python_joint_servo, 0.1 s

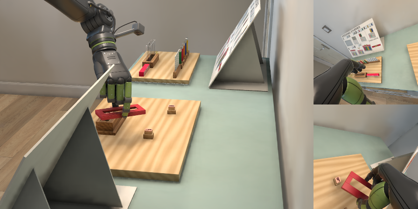R joints -12 123 -12 121 72 -73 129, 339 -513 105, 0 -2 -100, 6 -100 2, 29, tips 15 16 124, 15 76 125, 6 44 68, -10 40 60, -21 41 54. L joints 119 13 -82 101 83 -98 87, 425 -36 313, 0 0 -100, -100 0 0, 96, tips 15 12 123, 21 -106 124, 4 -106 125, -13 -107 122, -28 -104 102. Torso joints 349. Base. Camera 1 -1629 530, 34 88 -34, 93 -36 0
right.servo_j([-0.204, 2.155, -0.218, 2.120, 1.265, -1.275, 2.250])
right.gripper.move(0.029)
right.move_thumb(0.015, 0.016, 0.124)
right.move_index(0.015, 0.076, 0.125)
right.move_middle(0.006, 0.044, 0.068)
right.move_ring(-0.010, 0.040, 0.060)
right.move_little(-0.021, 0.041, 0.054)
left.servo_j([2.070, 0.223, -1.432, 1.762, 1.452, -1.702, 1.524])
left.gripper.move(0.096)
left.move_thumb(0.015, 0.012, 0.123)
left.move_index(0.021, -0.106, 0.124)
left.move_middle(0.004, -0.106, 0.125)
left.move_ring(-0.013, -0.107, 0.122)
left.move_little(-0.028, -0.104, 0.102)
torso.move(0.349)
base.move(0.000, 0.000, 0.000)

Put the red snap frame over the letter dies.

right.servo_j([-0.093, 2.164, -0.306, 2.278, 1.096, -1.137, 2.107])
right.gripper.move(0.014)
right.move_thumb(0.015, 0.028, 0.123)
right.move_index(0.016, 0.064, 0.123)
right.move_middle(0.006, 0.044, 0.066)
right.move_ring(-0.010, 0.041, 0.058)
right.move_little(-0.020, 0.041, 0.054)
left.servo_j([2.070, 0.221, -1.432, 1.761, 1.451, -1.702, 1.524])
